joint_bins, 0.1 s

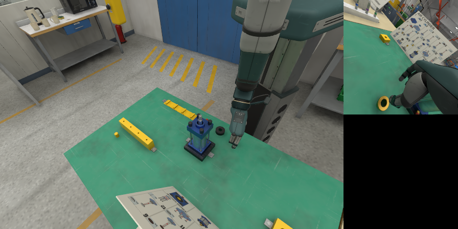R joints -39 83 127 -67 0, 293 208 72, 0 0 -100, 78 63 0, 29, tips 15 16 124, 15 77 125, 7 43 74. Torso joints 937. Base. Camera 632 462 645, -23 -65 -72, -90 43 -11

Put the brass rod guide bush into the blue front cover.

128 130 122 132 127 77 128 128 128 128 128 128 128 128 128 128 128 128 128
